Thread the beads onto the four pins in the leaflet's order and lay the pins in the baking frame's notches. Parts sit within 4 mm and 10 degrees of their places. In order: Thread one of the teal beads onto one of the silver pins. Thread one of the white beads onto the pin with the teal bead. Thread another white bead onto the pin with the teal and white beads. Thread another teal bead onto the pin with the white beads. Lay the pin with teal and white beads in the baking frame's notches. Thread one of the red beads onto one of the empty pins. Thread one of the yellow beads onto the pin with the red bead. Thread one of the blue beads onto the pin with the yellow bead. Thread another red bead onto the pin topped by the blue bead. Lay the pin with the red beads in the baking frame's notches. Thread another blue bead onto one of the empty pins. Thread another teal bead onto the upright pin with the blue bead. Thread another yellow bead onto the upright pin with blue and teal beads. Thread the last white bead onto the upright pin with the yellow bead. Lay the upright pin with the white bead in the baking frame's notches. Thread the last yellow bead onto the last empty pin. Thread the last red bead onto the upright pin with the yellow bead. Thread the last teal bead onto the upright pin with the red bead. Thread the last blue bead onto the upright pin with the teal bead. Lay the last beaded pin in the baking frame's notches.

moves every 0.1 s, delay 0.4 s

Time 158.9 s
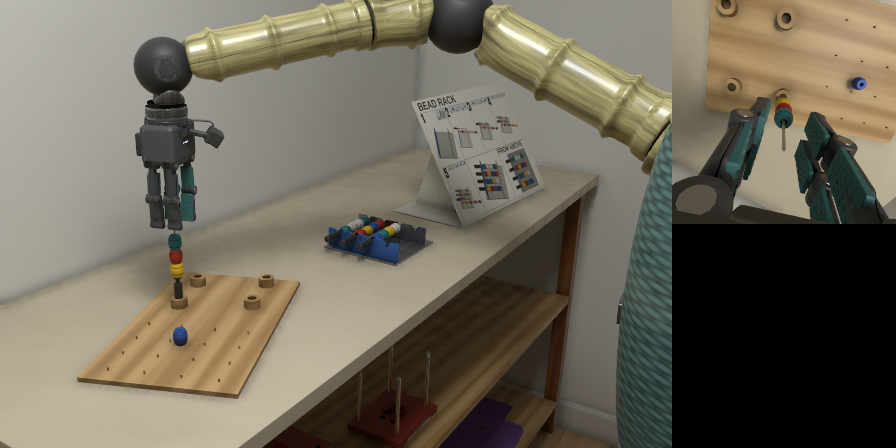C519 R441594527500600500475500403036e555521561

R508507463500511499500
R509512458500513499500e496494487
R509515455500514500500e495495486
R510517457500513500500e495495485
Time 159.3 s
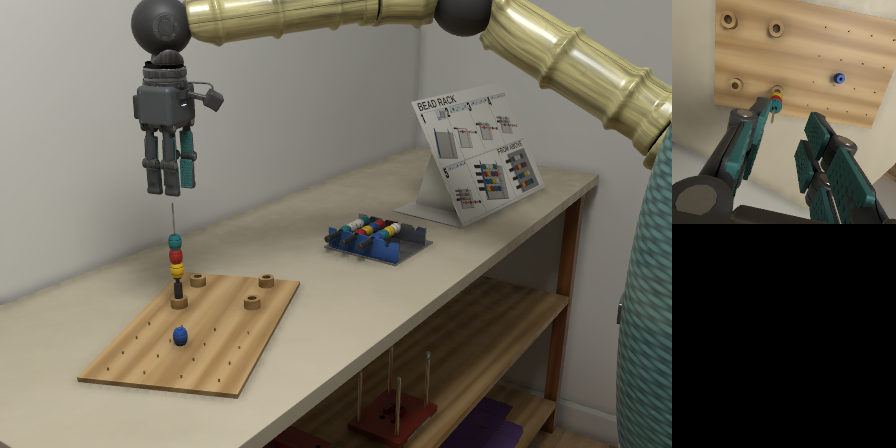C519 R442581522500600500470500405036e557514558

R508522465499511500500e494499488
R505529475499508500500e493504493
R503538487e491511498
R501542496500501500500e491516502
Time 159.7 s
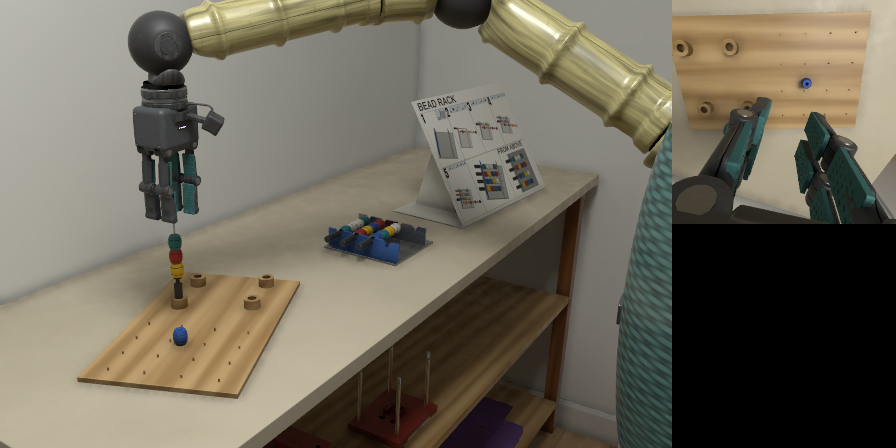C519 R446587504500600501452501413036e555510552

R500535499
R500523500
R501511500
hold
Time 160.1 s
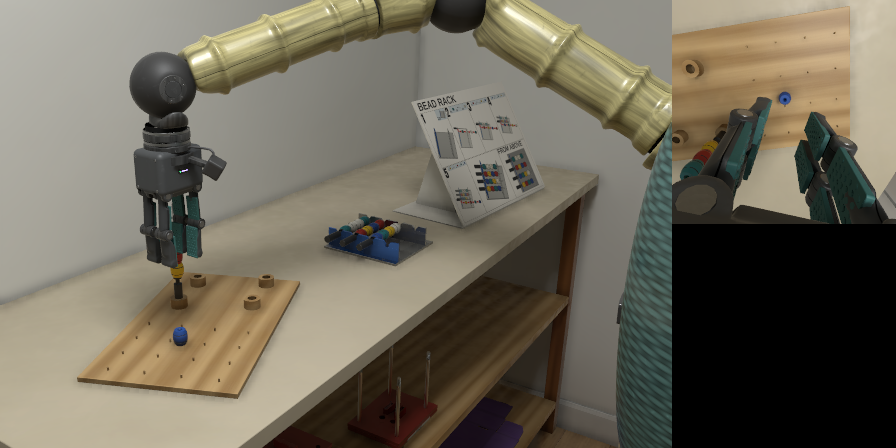C519 R448601495500600500444500417036e552512548

R500500500
hold
R500502499
R500511500
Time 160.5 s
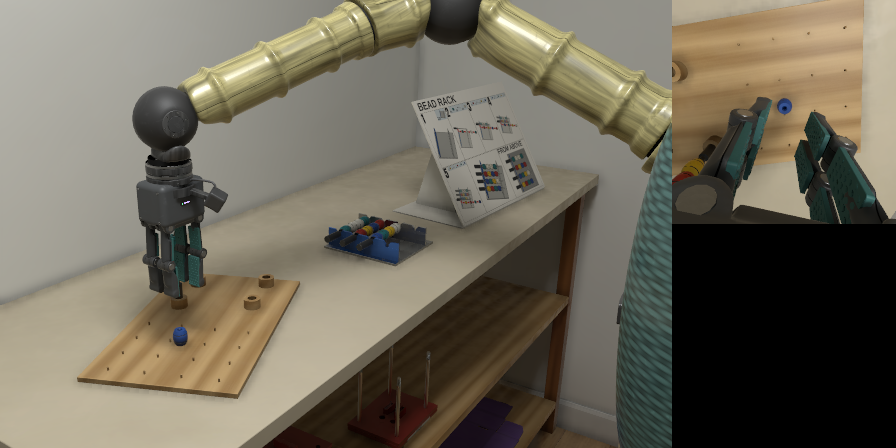C519 R448610495500600500443500418036e550516548

R500523500e495512502
R499536500e492519503
R499543500e490521501
R500536500e492517501
R501523499
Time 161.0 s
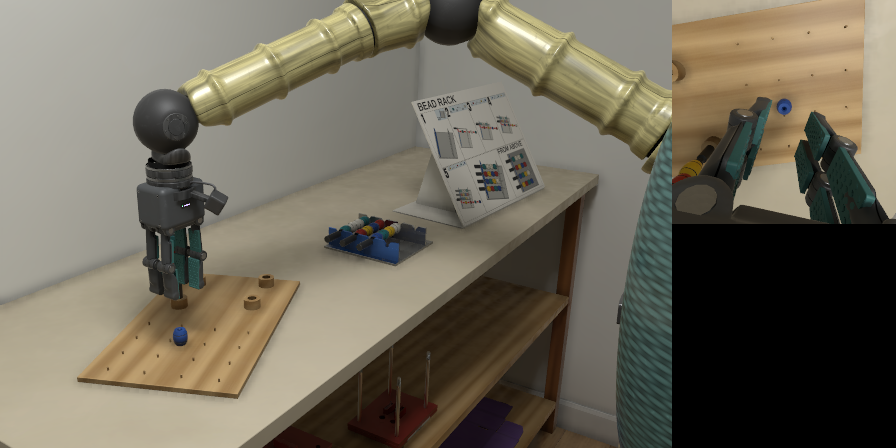C519 R448612495500600500443500418036e549517548

R500511500
R500504500
hold
R500500500500500500464
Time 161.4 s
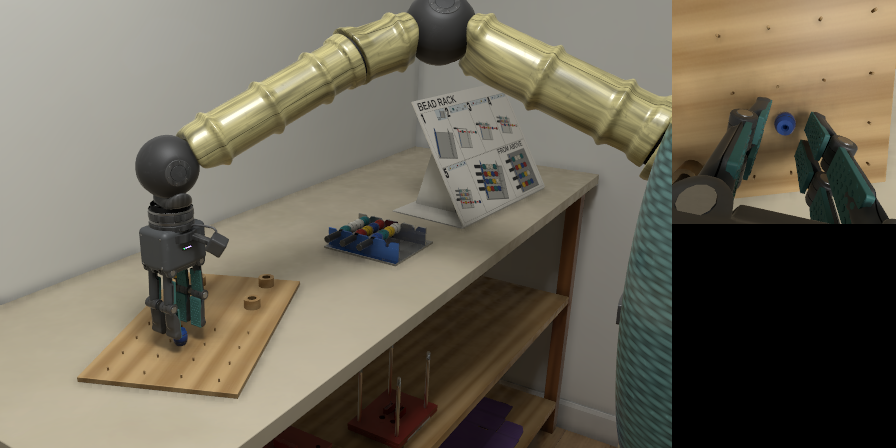C519 R448628495500600500443500418036e546525549

hold
hold
hold
hold
